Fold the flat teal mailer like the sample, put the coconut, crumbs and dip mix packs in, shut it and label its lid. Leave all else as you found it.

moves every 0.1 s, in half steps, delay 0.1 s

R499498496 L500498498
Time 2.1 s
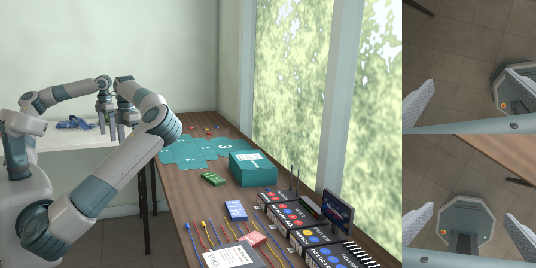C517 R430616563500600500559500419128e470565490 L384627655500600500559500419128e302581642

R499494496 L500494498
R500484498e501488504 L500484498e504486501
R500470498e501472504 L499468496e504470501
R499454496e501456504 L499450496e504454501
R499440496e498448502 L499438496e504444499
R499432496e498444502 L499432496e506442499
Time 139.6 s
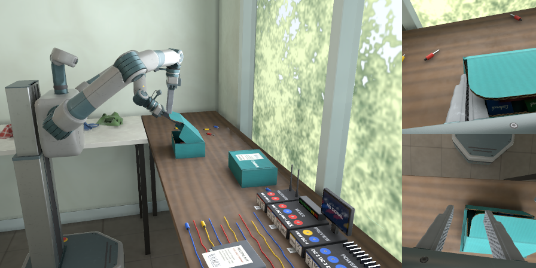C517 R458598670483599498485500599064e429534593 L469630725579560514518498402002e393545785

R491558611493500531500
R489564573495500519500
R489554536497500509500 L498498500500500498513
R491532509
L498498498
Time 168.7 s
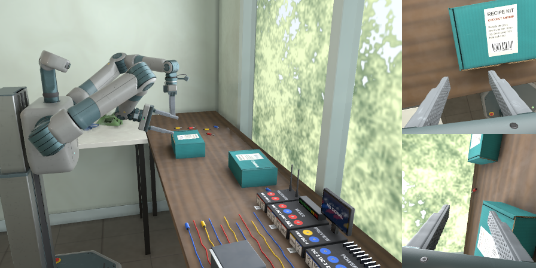C517 R466616668595530508470595495070e436546603 L458616720500600500517500401070e380546756

L497496496
hold
hold
hold
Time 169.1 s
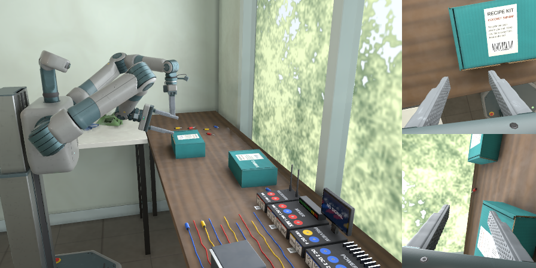C517 R466616668595530508470595495070e436546603 L458616720500600500517500401070e380546756

L499498496
done
